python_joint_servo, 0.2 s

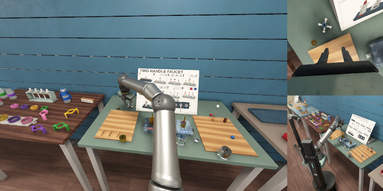R joints -129 -53 -117 64 -55 78 69, 660 -268 103, 15 -16 -98, -90 -43 -7, 43. Torso joints 377. Base. Camera 4 94 595, 68 -54 -49, -62 -79 0
arm.servo_j([-2.257, -0.931, -2.046, 1.120, -0.964, 1.361, 1.198])
arm.gripper.move(0.043)
torso.move(0.377)
base.move(0.000, 0.000, 0.000)

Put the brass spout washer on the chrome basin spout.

arm.servo_j([-2.393, -1.016, -2.074, 0.955, -1.048, 1.360, 1.068])
